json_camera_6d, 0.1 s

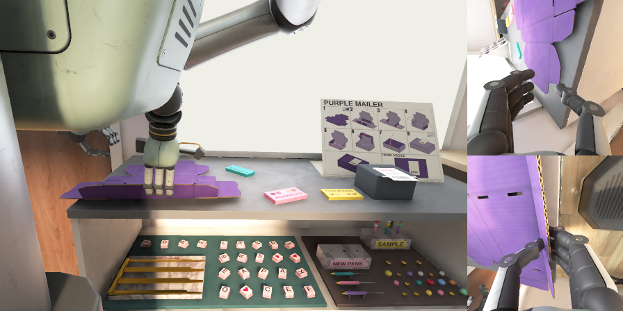R -178 83 618, -16 87 47, 6 48 -87, 0, tips 0 -9 144, 23 5 147, 0 6 147, -23 8 146. L -428 -30 853, 83 53 18, -56 80 21, 36, tips 0 27 145, 23 -26 147, 0 -26 146, -23 -26 147. Base. Camera 1029, 4 -96 -28
{"right": {"position": [-0.178, 0.083, 0.618], "rotation": [0.986, 0.110, 0.128, 0.059, 0.484, -0.873], "gripper": 0.000, "thumb": [0.000, -0.009, 0.144], "index": [0.023, 0.005, 0.147], "middle": [0.000, 0.006, 0.147], "ring": [-0.023, 0.008, 0.146]}, "left": {"position": [-0.428, -0.030, 0.853], "rotation": [0.035, 0.274, -0.961, -0.558, 0.803, 0.208], "gripper": 0.036, "thumb": [0.000, 0.027, 0.145], "index": [0.023, -0.026, 0.147], "middle": [0.000, -0.026, 0.146], "ring": [-0.023, -0.026, 0.147]}, "base": [0.000, 0.000, 0.000]}

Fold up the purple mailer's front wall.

{"right": {"position": [-0.179, 0.066, 0.621], "rotation": [0.977, 0.166, 0.134, 0.051, 0.430, -0.901], "gripper": 0.000, "thumb": [0.000, 0.016, 0.130], "index": [0.023, -0.010, 0.140], "middle": [0.000, -0.010, 0.139], "ring": [-0.023, -0.005, 0.141]}, "left": {"position": [-0.428, -0.030, 0.853], "rotation": [0.036, 0.274, -0.961, -0.558, 0.803, 0.208], "gripper": 0.036, "thumb": [0.000, 0.028, 0.145], "index": [0.023, -0.027, 0.147], "middle": [0.000, -0.026, 0.147], "ring": [-0.023, -0.026, 0.147]}, "base": [0.000, 0.000, 0.000]}
